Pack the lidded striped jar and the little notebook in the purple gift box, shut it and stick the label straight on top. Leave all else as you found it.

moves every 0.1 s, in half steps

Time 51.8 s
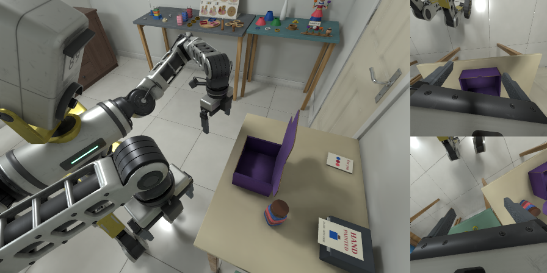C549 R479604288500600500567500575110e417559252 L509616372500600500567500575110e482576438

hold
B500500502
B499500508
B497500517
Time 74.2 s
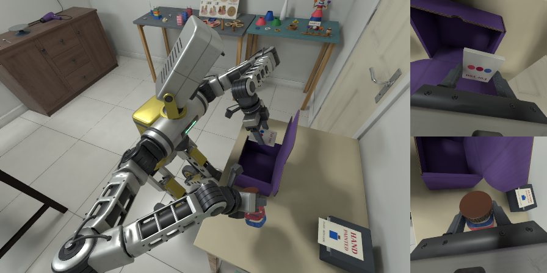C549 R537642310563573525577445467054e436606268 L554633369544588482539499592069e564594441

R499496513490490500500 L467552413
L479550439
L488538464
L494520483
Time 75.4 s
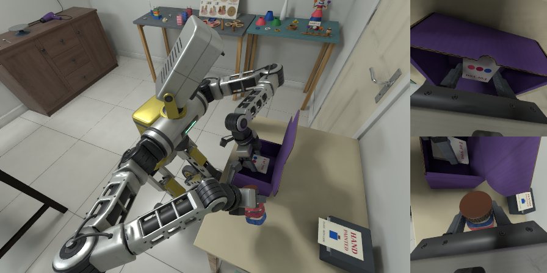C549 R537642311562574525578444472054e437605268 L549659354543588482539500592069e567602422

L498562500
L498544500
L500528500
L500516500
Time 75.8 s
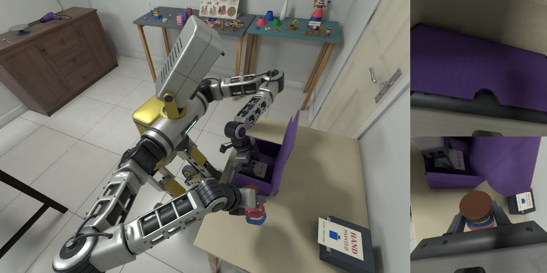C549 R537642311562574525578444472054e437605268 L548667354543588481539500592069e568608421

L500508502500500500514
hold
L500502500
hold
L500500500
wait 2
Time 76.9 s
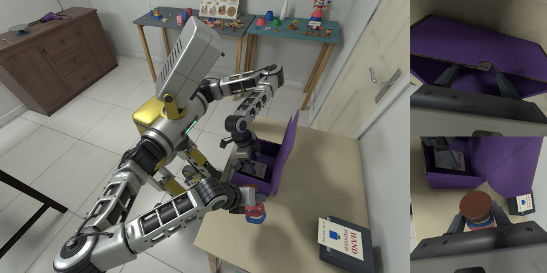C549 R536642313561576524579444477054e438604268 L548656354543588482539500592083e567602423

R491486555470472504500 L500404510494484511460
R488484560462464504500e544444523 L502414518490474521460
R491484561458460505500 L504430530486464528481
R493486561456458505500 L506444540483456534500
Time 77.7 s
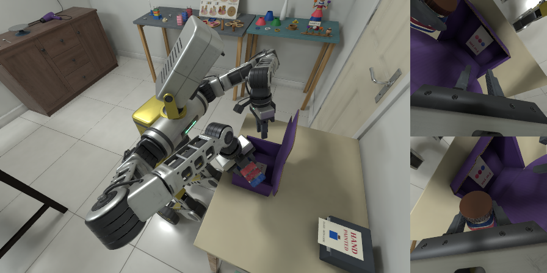C549 R534636338545589505574460554054e461582282 L551628369514596477480526595035e565598446

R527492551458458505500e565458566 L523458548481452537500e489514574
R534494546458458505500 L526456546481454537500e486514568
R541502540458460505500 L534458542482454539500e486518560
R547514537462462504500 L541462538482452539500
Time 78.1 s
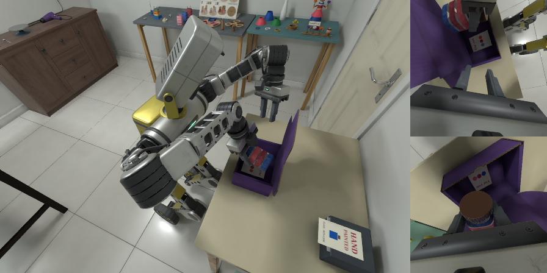C549 R541635348542590489553485583054e475575297 L557618379497594465442527577035e563602461

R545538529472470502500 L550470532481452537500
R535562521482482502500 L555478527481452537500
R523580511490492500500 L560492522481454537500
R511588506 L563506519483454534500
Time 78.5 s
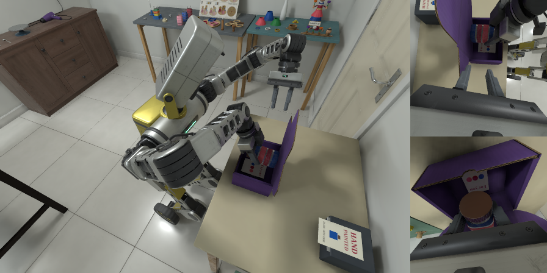C549 R549648353543588481540500592054e487578306 L569613385487585449413515547035e560608470

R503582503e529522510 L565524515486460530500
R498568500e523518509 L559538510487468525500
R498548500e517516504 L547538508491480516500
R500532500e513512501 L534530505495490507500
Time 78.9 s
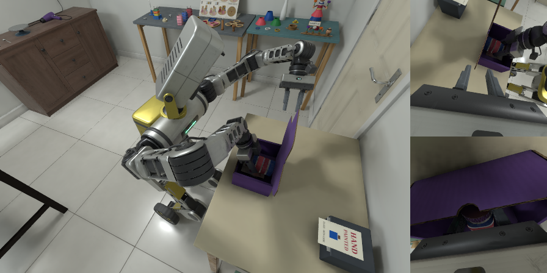C549 R549662354543588481540500592054e493582308 L580619388485577438403501525035e558614476

R500518500e507506503 L516516501
R500510500500498500522 L504506499
hold
hold
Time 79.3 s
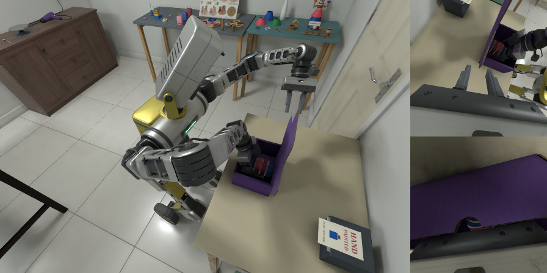C549 R549666354544588482539500592076e494583308 L583622388485576437403500522035e558615476

hold
hold
L500500500
hold
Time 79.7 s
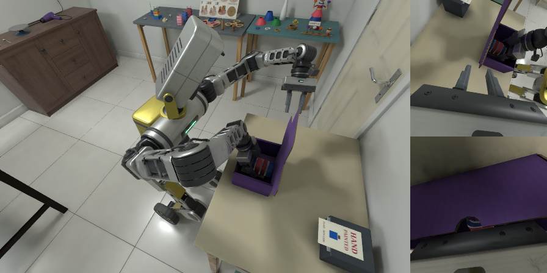C549 R549666354544588482539500592076e494584308 L583622388485576437403500522035e558615476

hold
hold
hold
hold
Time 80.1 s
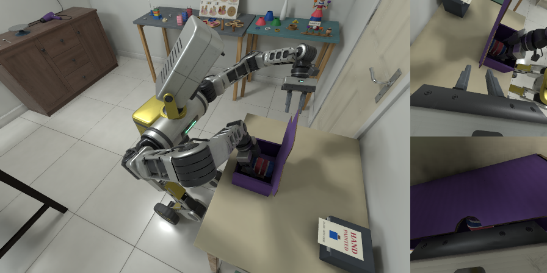C549 R549665354544588482539500592076e494584308 L583622388485576437403500522035e558615476

hold
hold
hold
hold
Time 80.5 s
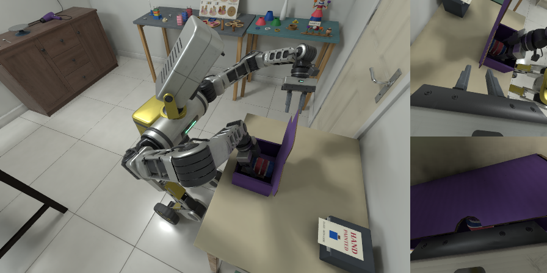C549 R549665354544588482539500592076e494583308 L583622388485576437403500522035e558615476

R496476501 L513490501500502500500
R494450501 L527480500500504500500
R492424502502502502500 L533476491500506500500
R492408502504506501460 L537476482500508500500
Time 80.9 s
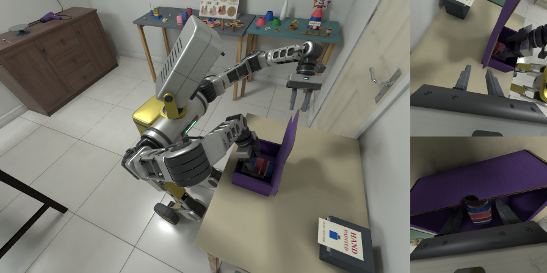C549 R548656354543588482539500592076e490580307 L588619388484576438403500525035e561614472

R487404495511514502460 L541474473500508500500
R483410485517522504470e457476479 L543472464500508500500
R480424472526532507500 L542474456500508498500
R477440458533542509500 L539478453500506498500
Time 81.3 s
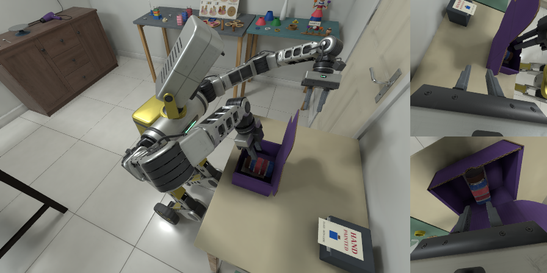C549 R545636351538592487553490584034e480575301 L597613380479576439405500532035e566609459

R474454446537546510500 L532484458500504500500
R475460440539546508500 L525488466502504500500
R476464438539546508500 L518490478
R478466435539548510500e447520452 L511494485
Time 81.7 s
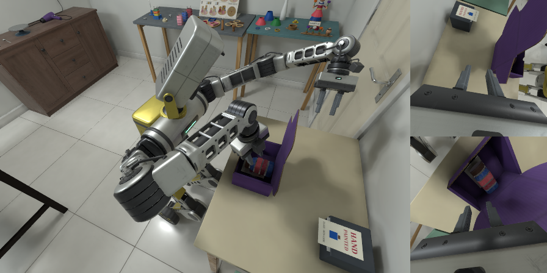C549 R539627338530595502579474555034e469579289 L603610373478577440406499535035e568605446

R482466434537548510500e448520460 L507496492
R488466435537546508500e454522465
R493468432537546508500 L500500500e497494505
R499468431539548510500
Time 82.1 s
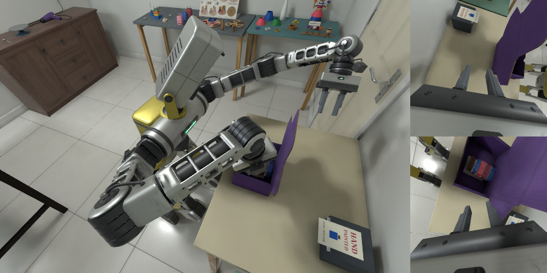C549 R536620324527594520594470516034e459584281 L603610372478577440406500534035e568604445

R508472431539548510500
R515476429537546508500
R522478430537546508500
R528480431537546508500
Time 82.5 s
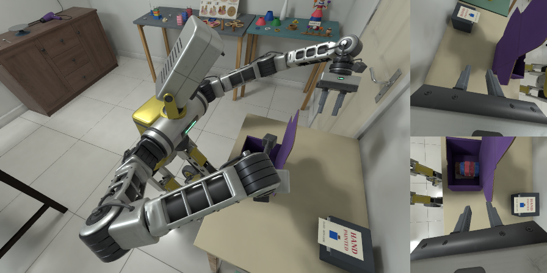C549 R539614311530589535595476479034e455589276 L603610372478577440406500534035e568603445

R533484427537546508500
R535488427537544508500
R537490426530536508500e523508501
R538490428522528506500
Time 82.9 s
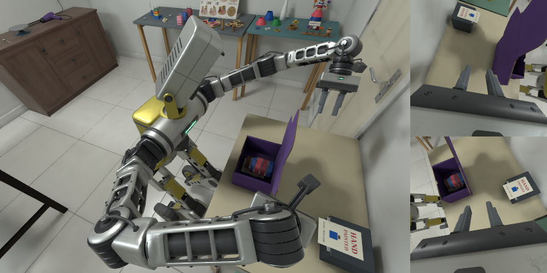C549 R546611295538580547583494444034e458592275 L603610372478577440406500534035e568603445

R532492442511516502500
R522496458504508501500
R510498479
R503498495
